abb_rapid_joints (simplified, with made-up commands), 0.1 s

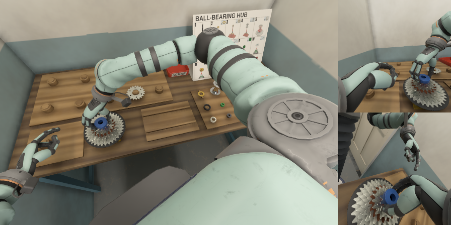R joints 75 44 -78 101 106 -52 -10, 428 -8 99, 0 -1 -100, 2 100 -1, 38, tips 14 15 104, 18 66 105, 3 67 105. L joints 0 23 -13 137 50 -72 66, 387 110 137, 17 -68 -71, -98 -5 -19, 0, tips 28 -65 80, 24 -92 101, 4 -34 54. Torso joints 280. Base. Camera 94 -42 576, 41 -34 -84, -58 -81 5
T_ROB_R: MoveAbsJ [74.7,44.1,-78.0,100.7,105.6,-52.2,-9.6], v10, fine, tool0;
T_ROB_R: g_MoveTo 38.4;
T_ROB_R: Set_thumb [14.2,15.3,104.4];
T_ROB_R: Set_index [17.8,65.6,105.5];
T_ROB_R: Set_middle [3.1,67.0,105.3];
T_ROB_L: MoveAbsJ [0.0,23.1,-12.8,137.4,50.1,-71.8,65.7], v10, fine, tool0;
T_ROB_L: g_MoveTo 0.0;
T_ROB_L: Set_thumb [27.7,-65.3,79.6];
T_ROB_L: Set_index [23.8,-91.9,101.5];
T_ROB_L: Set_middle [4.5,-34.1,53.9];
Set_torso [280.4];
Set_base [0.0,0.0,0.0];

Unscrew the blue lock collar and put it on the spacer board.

T_ROB_R: MoveAbsJ [74.4,37.6,-73.9,87.9,129.5,-71.5,-41.3], v600, fine, tool0;
T_ROB_R: g_MoveTo 23.1;
T_ROB_R: Set_thumb [12.5,27.1,102.4];
T_ROB_R: Set_index [17.3,55.3,104.3];
T_ROB_R: Set_middle [3.8,59.3,103.9];
T_ROB_L: MoveAbsJ [0.1,23.1,-12.7,137.4,50.2,-71.8,65.7], v10, fine, tool0;
T_ROB_L: Set_thumb [27.5,-65.6,79.8];
T_ROB_L: Set_middle [4.4,-34.1,53.8];
Set_base [-0.1,0.0,0.0];
